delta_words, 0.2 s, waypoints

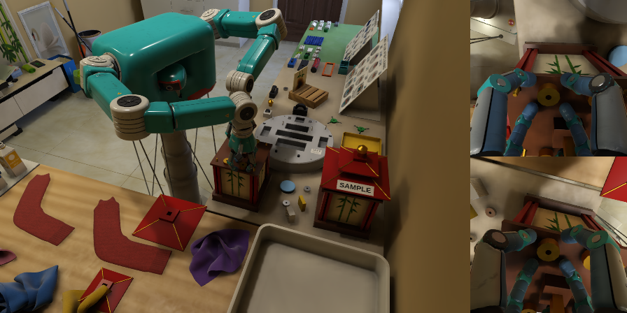R 9 677 727, 0 100 0, -61 0 79, 41, tips 0 -27 123, 27 0 123, 0 27 123, -27 0 123. L 4 678 866, 0 100 0, 90 0 44, 41, tips 0 27 123, 27 0 123, 0 -27 123, -28 0 123. Base. Camera 872, -2 66 75, 100 2 0

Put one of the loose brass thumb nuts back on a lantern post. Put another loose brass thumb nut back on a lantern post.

R right 0 tipaway 0 close 8t500503500i496500500m500496500r504500500 L right 0 close 8t500496500i495500500m500504500r504500500 B500500500
